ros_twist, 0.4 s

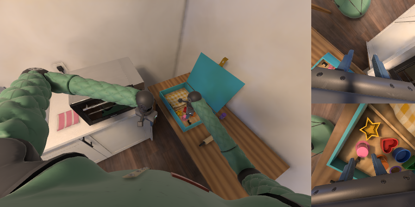R 644 -144 98, 1 -1 -100, 100 -7 1, 44. L 442 122 263, 0 0 -100, 30 96 0, 50. Base. Camera 136 16 872, 59 11 -80, 18 -98 0

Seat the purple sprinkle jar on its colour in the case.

right_twist: {linear: {x: -0.018, y: -0.184, z: 0.021}, angular: {x: -0.06, y: -0.06, z: 1.26}}
right_gripper: {position: 0.045}
left_twist: {linear: {x: 0.000, y: -0.003, z: 0.000}, angular: {x: 0.00, y: 0.00, z: 0.00}}
left_gripper: {position: 0.050}
cmd_vel: {linear: {x: 0.000, y: 0.000}, angular: {z: 0.000}}
